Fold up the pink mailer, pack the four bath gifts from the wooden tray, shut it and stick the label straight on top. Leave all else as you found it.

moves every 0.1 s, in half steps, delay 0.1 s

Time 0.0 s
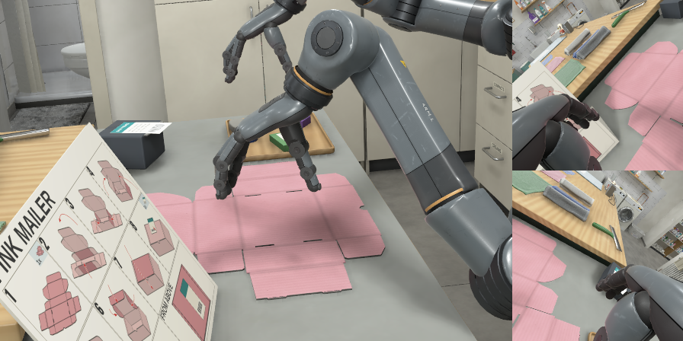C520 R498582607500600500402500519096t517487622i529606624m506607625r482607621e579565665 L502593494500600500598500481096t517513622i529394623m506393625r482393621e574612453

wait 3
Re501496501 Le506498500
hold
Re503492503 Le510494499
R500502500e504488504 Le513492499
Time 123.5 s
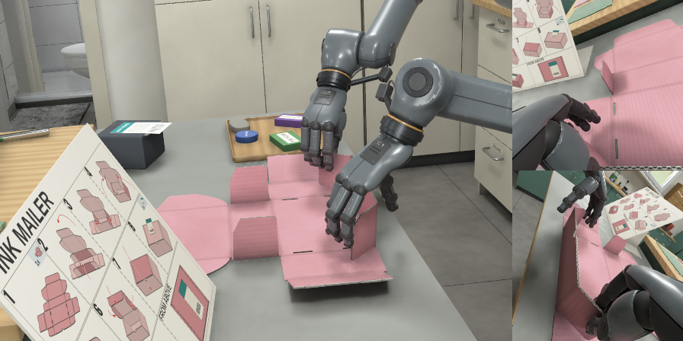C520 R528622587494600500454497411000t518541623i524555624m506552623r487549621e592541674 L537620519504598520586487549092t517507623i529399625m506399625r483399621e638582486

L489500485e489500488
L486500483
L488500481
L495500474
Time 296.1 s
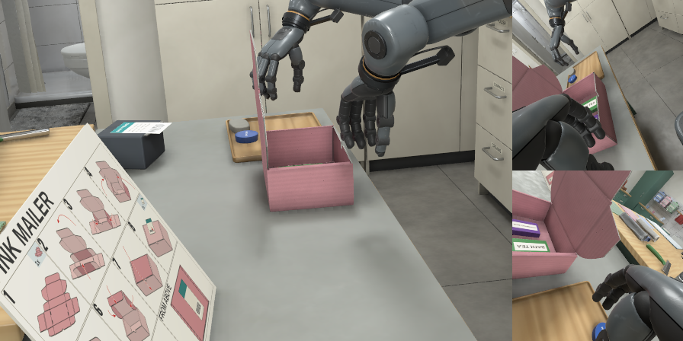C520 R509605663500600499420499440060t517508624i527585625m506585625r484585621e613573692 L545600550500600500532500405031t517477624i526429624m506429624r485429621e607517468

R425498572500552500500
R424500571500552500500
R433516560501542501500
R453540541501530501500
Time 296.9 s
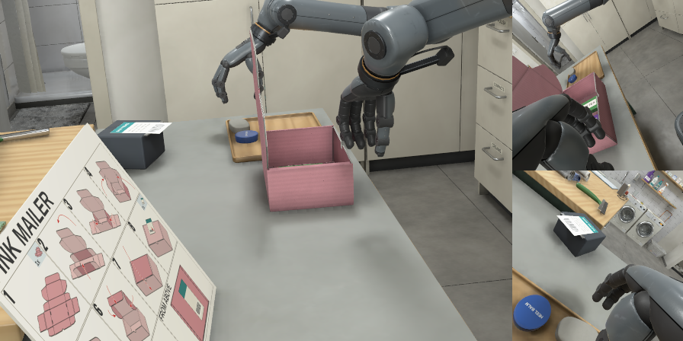C520 R486614686500600499400500491060t517508624i527585625m506585625r484585621e598575685 L545600550500600500532500405031t517477624i526429624m506429624r485429621e607517468

hold
hold
hold
hold
R500516500500494500500
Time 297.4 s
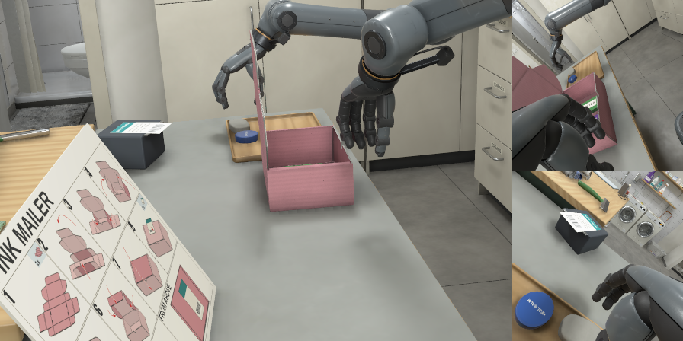C520 R486616686499600500400499490060t517508624i527585625m506585625r484585621e599576685 L545600550500600500532500405031t517477624i526429624m506429624r485429621e607517468

R499534501500488500500
R498540504500486500500
R498538504500488500500
R499532501
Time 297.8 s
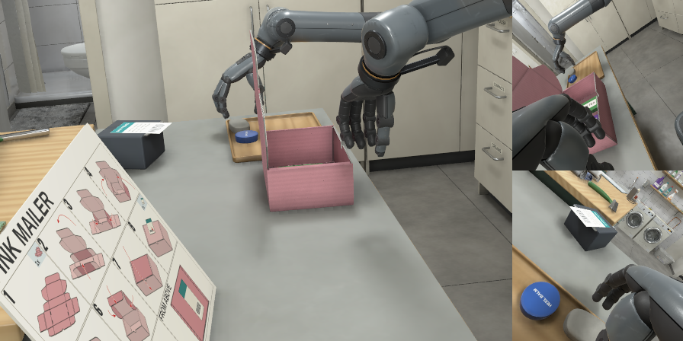C520 R486623686500600500402499482060t517508624i527585625m506585625r484585621e598575685 L545600550500600500532500405031t517477624i526429624m506429624r485429621e607517468

R503526500500498500500
R506518500
R510512502
R514508503
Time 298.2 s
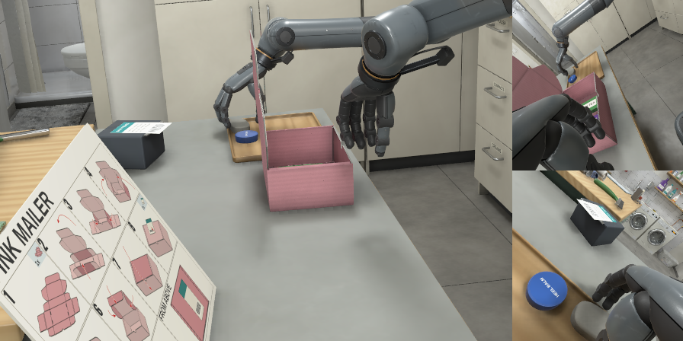C520 R486628686500600500402500480060t517508624i527585625m506585625r484585621e598575685 L545600550500600500532500405031t517477624i526429624m506429624r485429621e607517468

R515504505
R514508503
R510510502
hold
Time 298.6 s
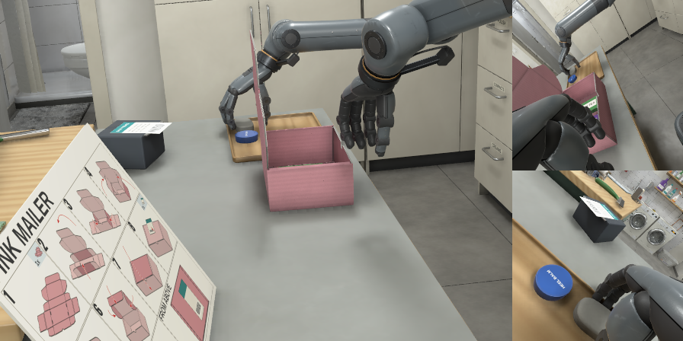C520 R489630687499600500402499480060t517508624i527585625m506585625r484585621e601576685 L545600550500600500532500405031t517477624i526429624m506429624r485429621e607517468

hold
hold
R500500500t500505500i500495500m500495500r500495500
hold
Rt500505500i500495500m500495500r500495500
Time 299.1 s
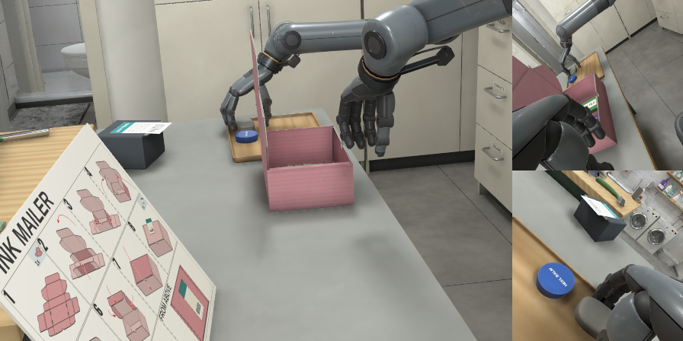C520 R490630687500600500402499480058t517509624i527584625m506584625r484584621e601576685 L545600550500600500532500405031t517477624i526429624m506429624r485429621e607517468

Rt500504500i500495500m500495500r500495500
Rt500504500i500495500m500495500r500495500
Rt500504500i500495500m500495500r500495500
Rt500504500i500495500m500495500r500495500
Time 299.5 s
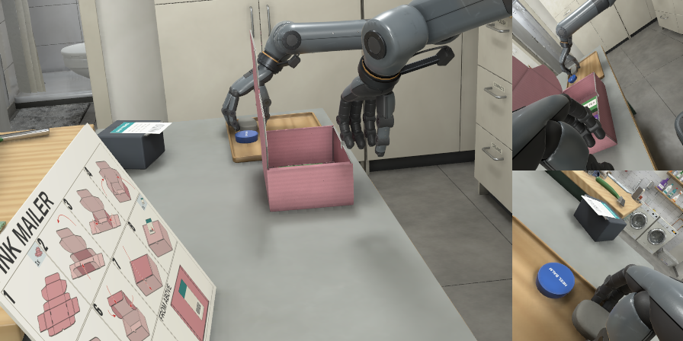C520 R490630687500600500402499480046t517515624i526577625m506578625r485577621e601576685 L545600550500600500532500405031t517477624i526429624m506429624r485429621e607517468

Rt500504500i500495500m500495500r500495500
Rt500504500i500495500m500495500r500495500
Rt500505499i500497499m500499499r500495500
Rt501519496i499491498m500496498
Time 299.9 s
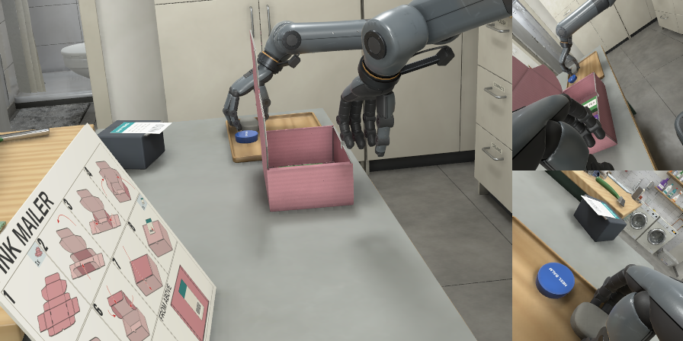C520 R490630687500600500402499480039t517517624i526573625m506573625r485571621e601576685 L545600550500600500532500405031t517477624i526429624m506429624r485429621e607517468

Rt503531491i499485496m500493497r500495499
Rt503534490i499483496m500491498r500494498
Rt503534490i498481495m500489497
hold
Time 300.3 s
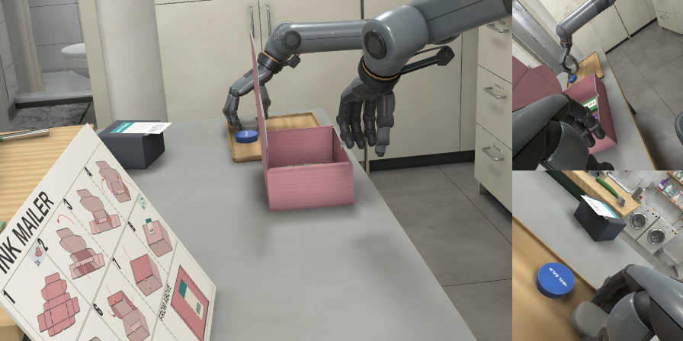C520 R490630687500600500402500480036t517520623i526572624m506573624r485570621e601576685 L545600550500600500532500405031t517477624i526429624m506429624r485429621e607517468

hold
hold
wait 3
R500498500
R500496500
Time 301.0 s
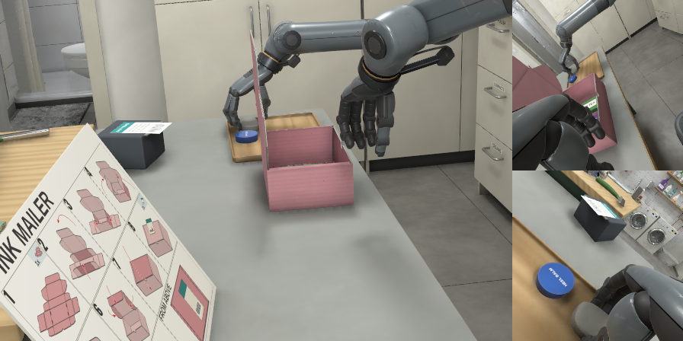C520 R490630687500600500402500480035t517520624i526571624m506572624r485569621e601576685 L545600550500600500532500405031t517477624i526429624m506429624r485429621e607517468

R500488500
R500476500
R500462500
R501450499
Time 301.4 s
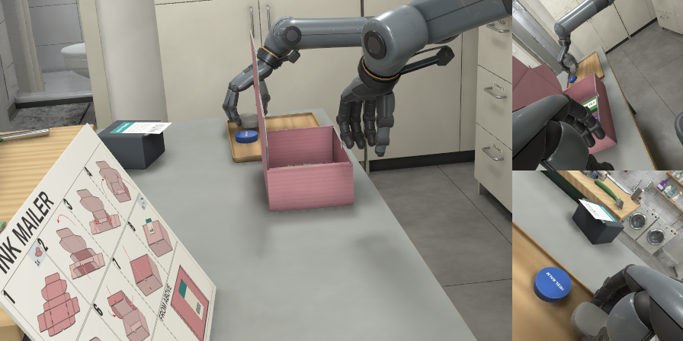C520 R489627687499600500402499480035t517520624i526571624m506572624r485569621e601575686 L545600550500600500532500405031t517477624i526429624m506429624r485429621e607517468

R501436499500498500500e500494508
R503420497e497492511
R515420484500488500500e504490519
R532436462501470499500
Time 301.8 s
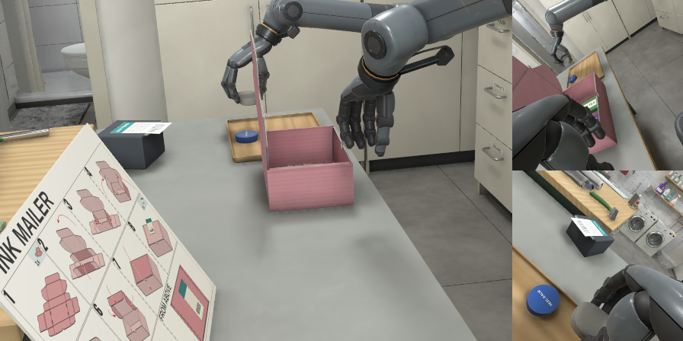C520 R490611686499600500402499479035t517520624i526571624m506572624r485569621e602574688 L545600550500600500532500405031t517477624i526429624m506429624r485429621e607517468

R546460446501456499500
R553486440500450500500
R556502437500450500500
R555506435499450499500
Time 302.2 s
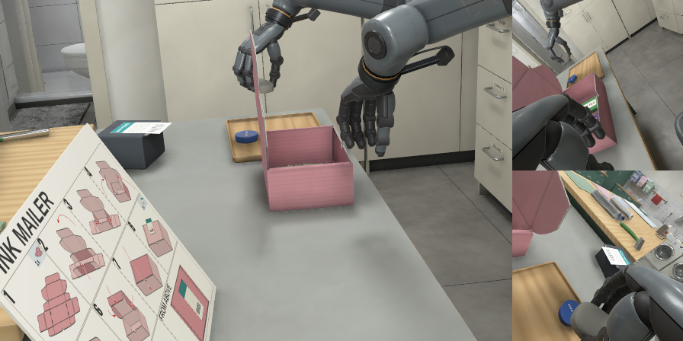C520 R500604675499600500414499448035t517520624i526571624m506572624r485569621e606572693 L545600550500600500532500405031t517477624i526429624m506429624r485429621e607517468

R555506435499450499500
R555506435499450499500
R552504435499450499500
R546504432500448500500
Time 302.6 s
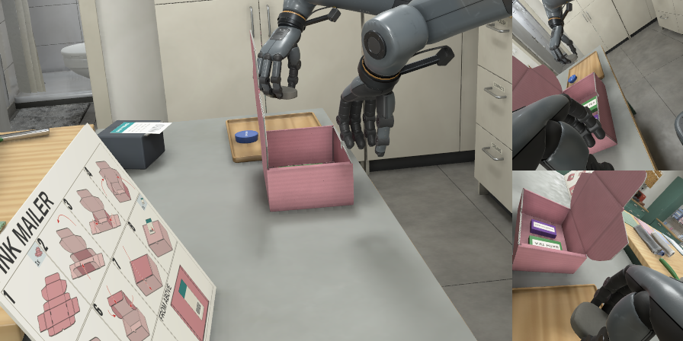C520 R512605660499600500440500420035t517520624i526571624m506572624r485569621e611570696 L545600550500600500532500405031t517477624i526429624m506429624r485429621e607517468

R534502428500448500500e477500496
R520502421499450499500
R512502410499452499500
R506504398499456499500
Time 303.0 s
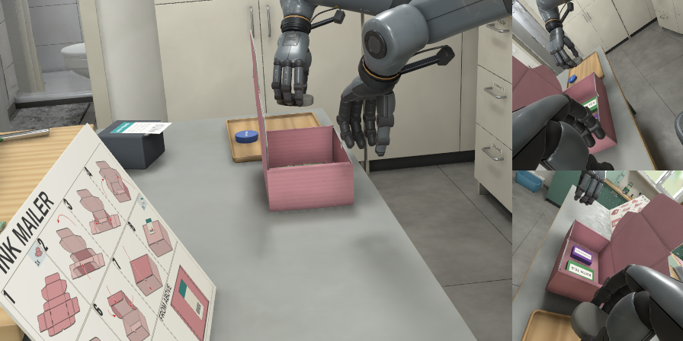C520 R518605644500600500474500403035t517519624i526571624m506572624r485569621e606570696 L545600550500600500532500405031t517477624i526429624m506429624r485429621e607517468

R505502391500464500500
R505500391500474500500
R505502400500484500500
R505502411499488501500
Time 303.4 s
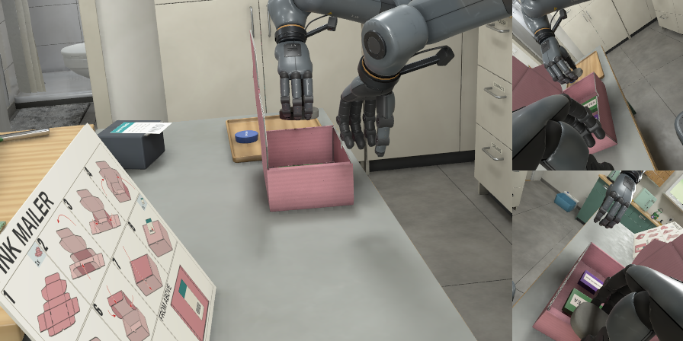C520 R519606620500600500499500400035t517519624i526571624m506572624r485569621e593571689 L545600550500600500532500405031t517477624i526429624m506429624r485429621e607517468

R504500425497492500500e473512459
R503500442499494499500e479510465
R503500462500496500500
hold
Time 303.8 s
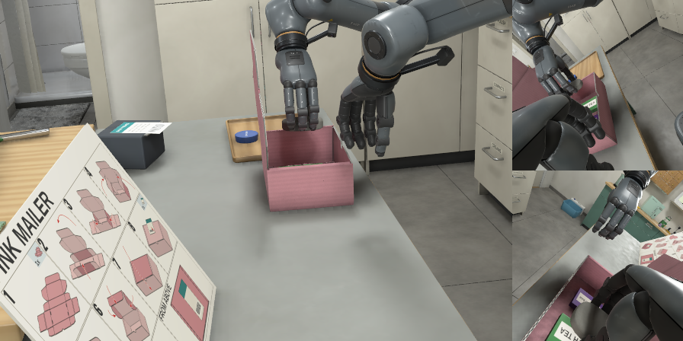C520 R520606605501600500505500400035t517519624i526571624m506572624r485569621e586573681 L545600550500600500532500405031t517477624i526429624m506429624r485429621e607517468

R500498497
hold
hold
R500514500
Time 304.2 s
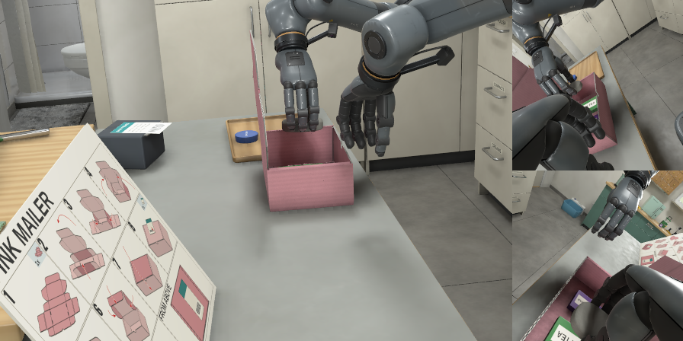C520 R520606604500600500505500400035t517519624i526571624m506572624r485569621e585573680 L545600550500600500532500405031t517477624i526429624m506429624r485429621e607517468

R497530500
R497542500
R497550500
R497552500
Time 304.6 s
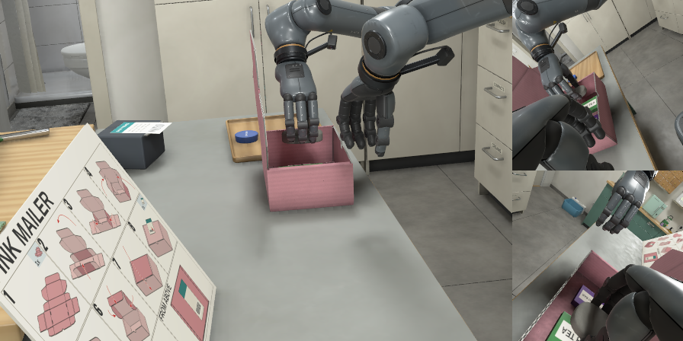C520 R519614604500600500505500400035t517519624i526571624m506572624r485569621e586574679 L545600550500600500532500405031t517477624i526429624m506429624r485429621e607517468

R499548501
R500538500499500501500
R501530499
R500524500
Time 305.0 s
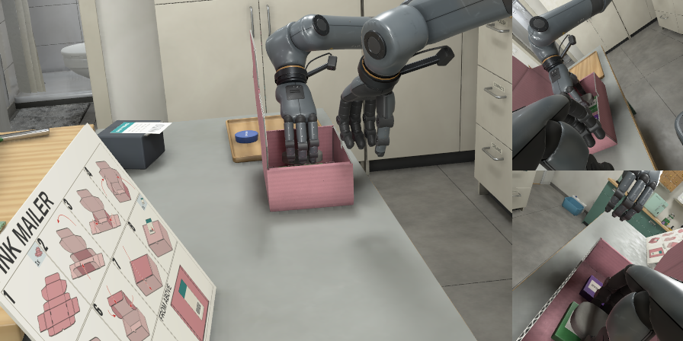C520 R519623604500600499506499400035t517519624i526571624m506572624r485569621e587575678 L545600550500600500532500405031t517477624i526429624m506429624r485429621e607517468

R500516500
R500508500
Rt502534489m500491498r500496499
hold
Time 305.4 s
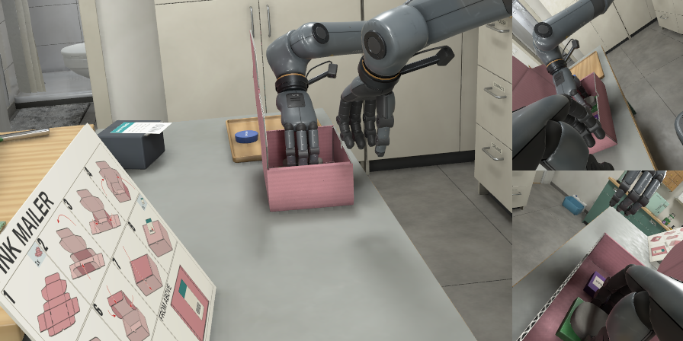C520 R519627604500600499506499400035t517519624i526571624m506572624r485569621e588576678 L545600550500600500532500405031t517477624i526429624m506429624r485429621e607517468

hold
Rt501518496i499491498m500495499r500497499
Rt501500500i500499500m500499500r500499500
Rt501499500i500501500m500501500r500501500
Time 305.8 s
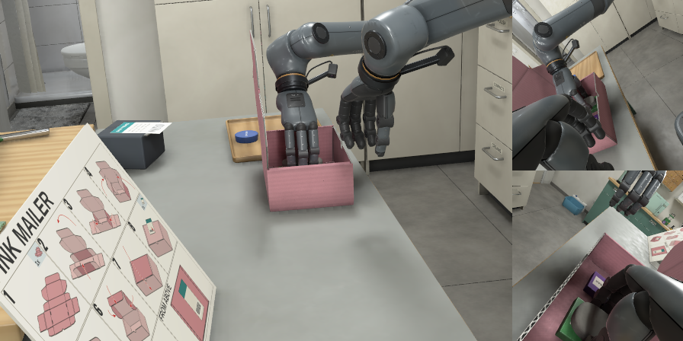C520 R519626604500600499506499400036t516519623i526572625m506573625r485570621e588576678 L545600550500600500532500405031t517477624i526429624m506429624r485429621e607517468

Rt501499500i500502500m500502500
Rt500499500i500502500m500502500r500502500
Rt500498500i500503500m500503500r500503500
Rt500492500i501508500m500508500r499510500
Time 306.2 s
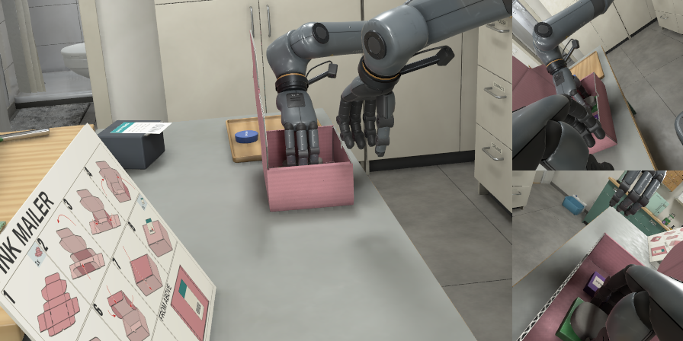C520 R519626604500600499506499400041t517517624i526574625m506575625r485572621e588576678 L545600550500600500532500405031t517477624i526429624m506429624r485429621e607517468

Rt500489500i501513500m500513500r499513500
Rt500490500i501511500r499513500
hold
Rt500498500
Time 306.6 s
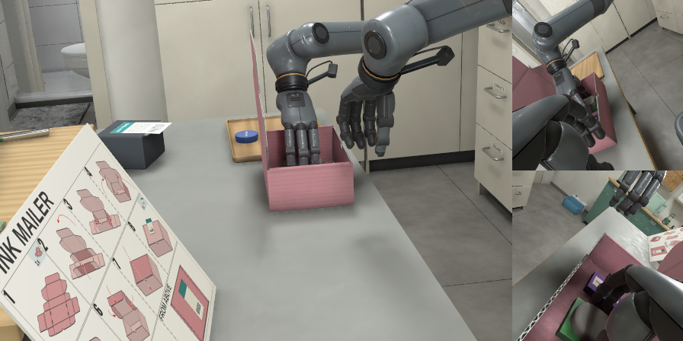C520 R519626604500600499506499400064t517506624i527586625m506587625r484586621e588576678 L545600550500600500532500405031t517477624i526429624m506429624r485429621e607517468

Ri500501500
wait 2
R500494500
R500484500
R501468501
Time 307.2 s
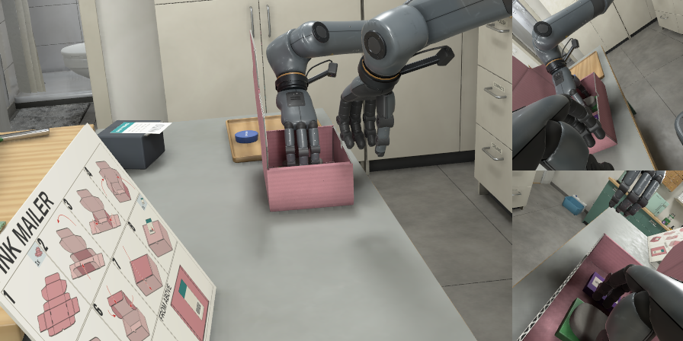C520 R519625604500600499506499400066t517505624i527588625m506588625r484588621e588575678 L545600550500600500532500405031t517477624i526429624m506429624r485429621e607517468

R501452501
R500434500
R501420501e487492504
R489426524e485488511
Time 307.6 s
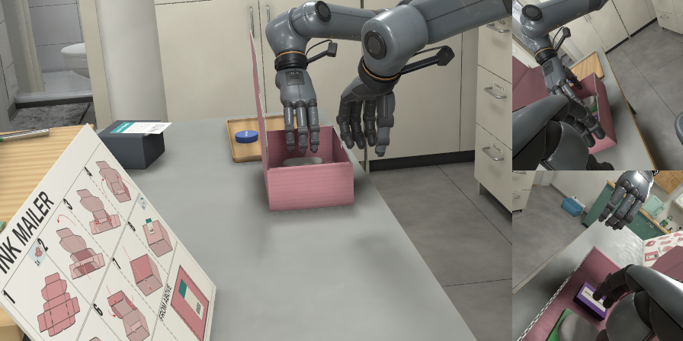C520 R519613604500600499505499400066t517505624i527588625m506588625r484588621e586574680 L545600550500600500532500405031t517477624i526429624m506429624r485429621e607517468

R471452563e486482524
R454478595501498499500
R447496610501496499500
R445502614500490500500
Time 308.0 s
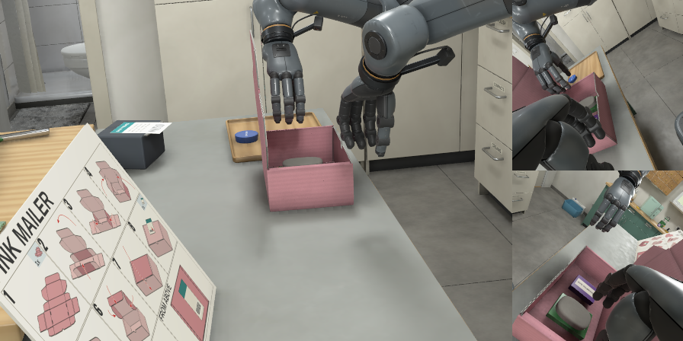C520 R512604619500600500506500400066t517505624i527588625m506588625r484588621e584570684 L545600550500600500532500405031t517477624i526429624m506429624r485429621e607517468

R447500613500484500500
R447498613500482500500
R444496613501480501500
R447500610501480501500
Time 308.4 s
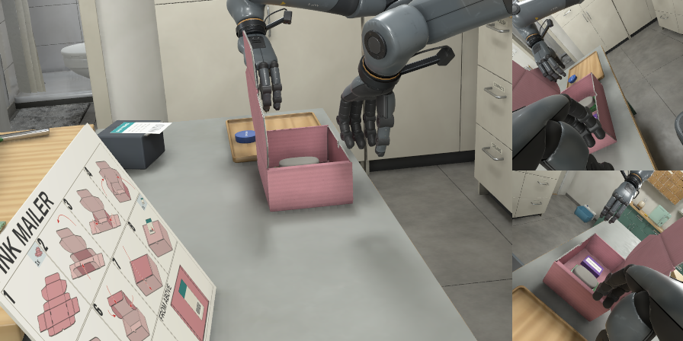C520 R500604645500600499519499402066t517505624i527588625m506588625r484588621e578563691 L545600550500600500532500405031t517477624i526429624m506429624r485429621e607517468

R450504604503480500500
R460520584503482500500
R474544551501490501500
R488556525501496501500
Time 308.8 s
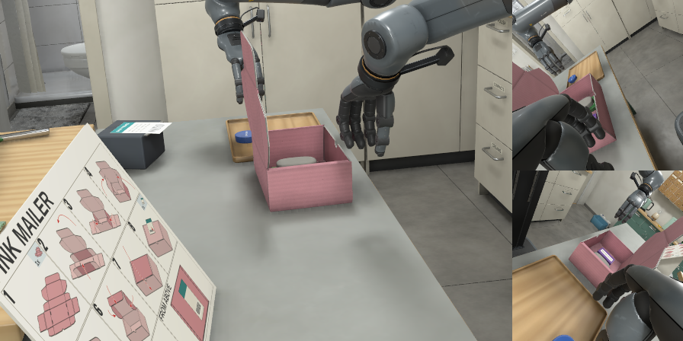C520 R491607665500600499532499405066t517505624i527588625m506588625r484588621e567554691 L545600550500600500532500405031t517477624i526429624m506429624r485429621e607517468

R495550510
R499534501
hold
R501502499
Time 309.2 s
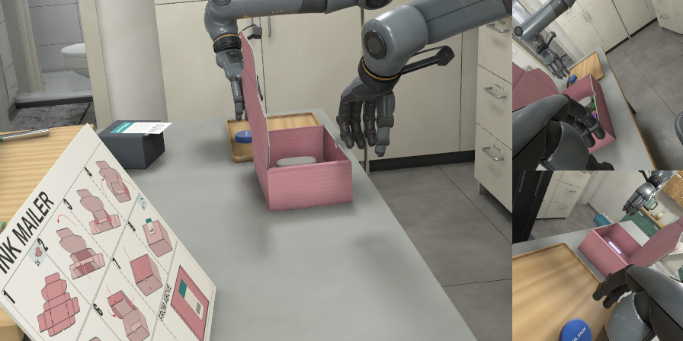C520 R490616667500600499533499406066t517505624i527588625m506588625r484588621e564554687 L545600550500600500532500405031t517477624i526429624m506429624r485429621e607517468

hold
hold
R501516499t500496500i500504500m500504500r500504500
R501532499
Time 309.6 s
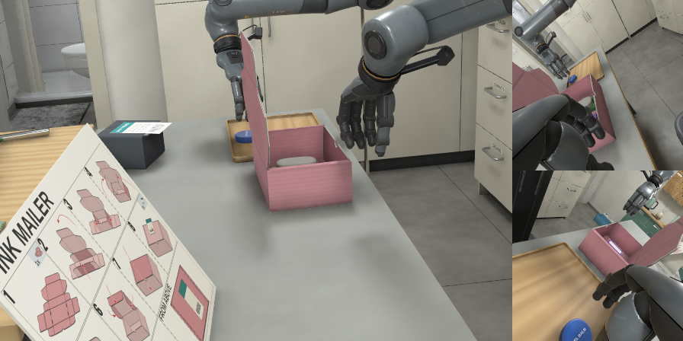C520 R490617667500600500533500406066t517505624i527588625m506588625r484588621e564554687 L545600550500600500532500405031t517477624i526429624m506429624r485429621e607517468

R500538497t500497500
R500536497
R501534499
R501530499
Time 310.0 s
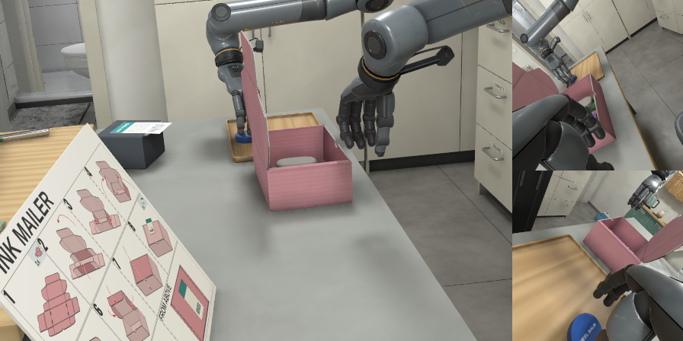C520 R490625667500600500533500406073t517502624i528591625m506592625r483592621e563555684 L545600550500600500532500405031t517477624i526429624m506429624r485429621e607517468

R501528499
R500524500
R500514500
hold
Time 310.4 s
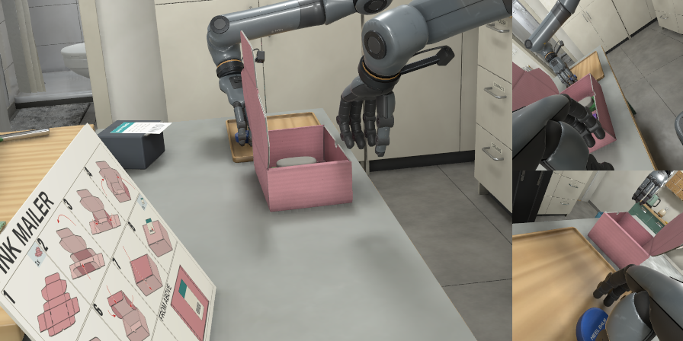C520 R490630667500600499533500406073t517501624i528591625m506592625r483592621e561555681 L545600550500600500532500405031t517477624i526429624m506429624r485429621e607517468

hold
Rm500501500
Rt500502500i500498500m500497500r500498500
Rt500504500i500495500m500495500r500496500
Rr500496500
Rt500505500i500495500m500495500r500495500
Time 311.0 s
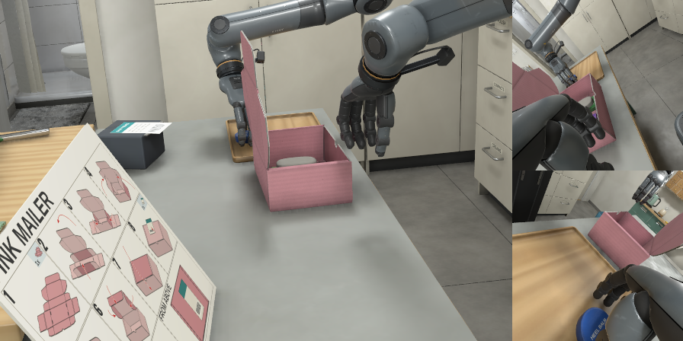C520 R490631666500600500533500406071t517502624i527589625m506590625r484590621e561555681 L545600550500600500532500405031t517477624i526429624m506429624r485429621e607517468

Rt500505500i500495500m500495500r500495500
Ri500495500m500495500r500495500
Rt500505500i500495500m500495500r500495500
Rt500505500i500495500m500495500r500495500
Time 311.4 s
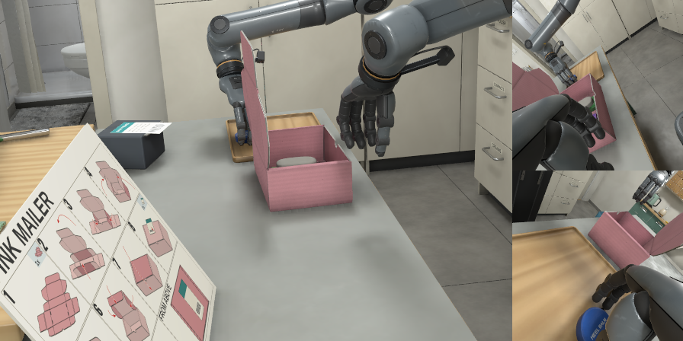C520 R490630667500600500533500406062t517505624i527583625m506584625r484584621e561555681 L545600550500600500532500405031t517477624i526429624m506429624r485429621e607517468

Rt500505500i500495500m500495500r500495500
Rt500505500i500495500m500495500r500495500
Rt500506500i500495500m500495500r500495500
Ri500495500m500495500r500495500
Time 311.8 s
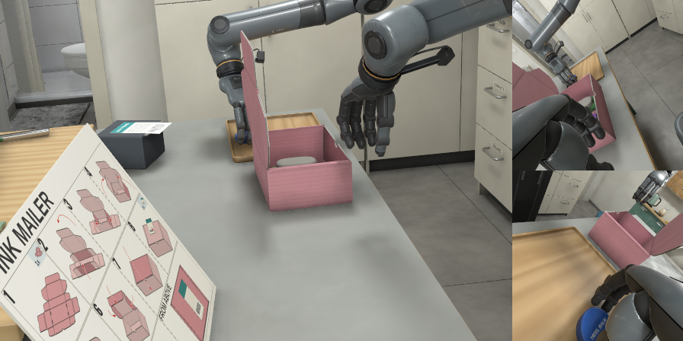C520 R490630667500600500533500406054t516508623i526578625m506579625r485578621e561555681 L545600550500600500532500405031t517477624i526429624m506429624r485429621e607517468

Rt500506500i499495500m500495500r500495500
Rt500501500i499495500m500500499r500495500
R499504501i499494500r500494500
Ri499494500r500494500
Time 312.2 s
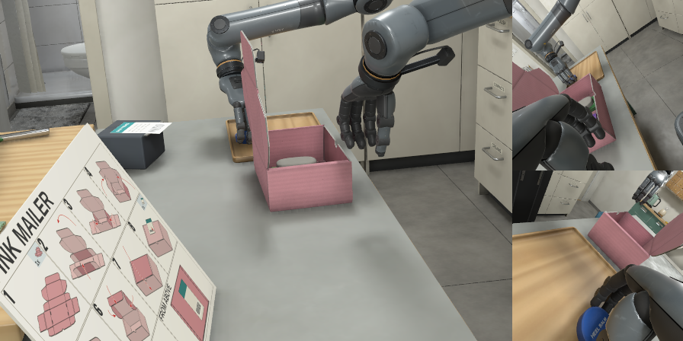C520 R490630666500600500533500406048t516510624i526574625m506576625r485572621e561555681 L545600550500600500532500405031t517477624i526429624m506429624r485429621e607517468

Ri500496499r500494500
Rt501515499i499493498m500497500r500501500
Rt502528496i499486496m500493499
Rt503538491i499482495m500491498
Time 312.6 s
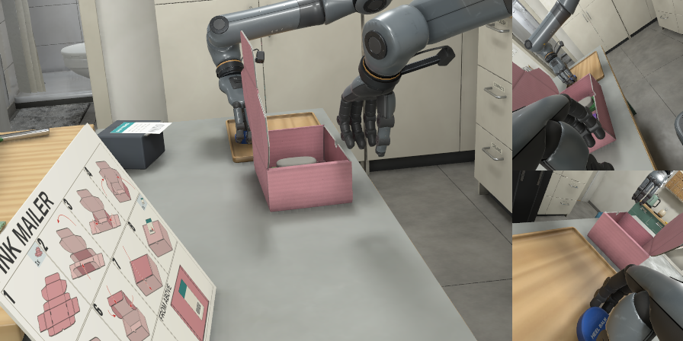C520 R490630666500600499533500406047t516510623i526572625m506576624r486566621e561555681 L545600550500600500532500405031t517477624i526429624m506429624r485429621e607517468

Rt503536492i499481495m500491498
Rt504536491i498479494m500488497r500498500
hold
hold
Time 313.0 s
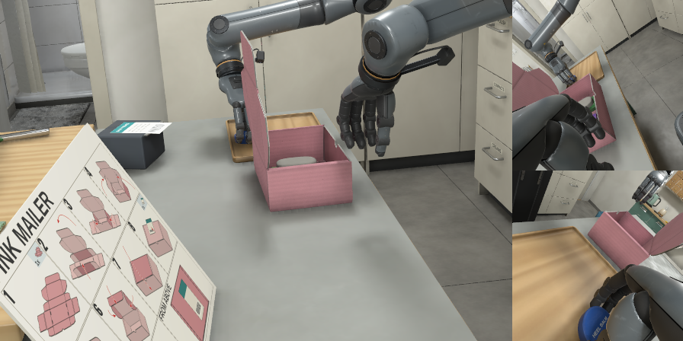C520 R490630667500600500533500406043t515514623i526571625m506576624r486568621e561555681 L545600550500600500532500405031t517477624i526429624m506429624r485429621e607517468

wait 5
R503502500
R503498500
R500488500
R500472500t505532492i498480495m500488497
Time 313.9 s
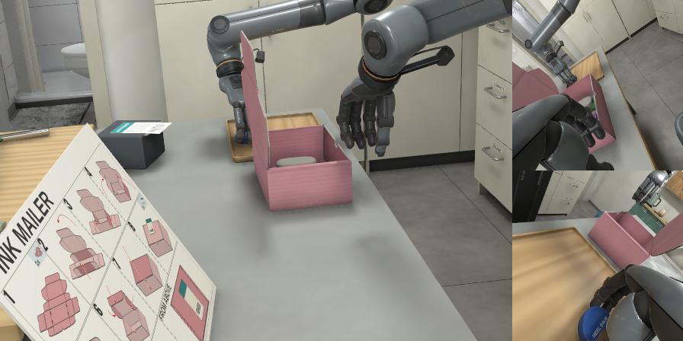C520 R490630667500600500533500406043t515514623i526572625m506576624r486568621e562556681 L545600550500600500532500405031t517477624i526429624m506429624r485429621e607517468

R501456501t505525495i499484496m500490498
R503446500
R503430500
R507416496t503527495i499483496
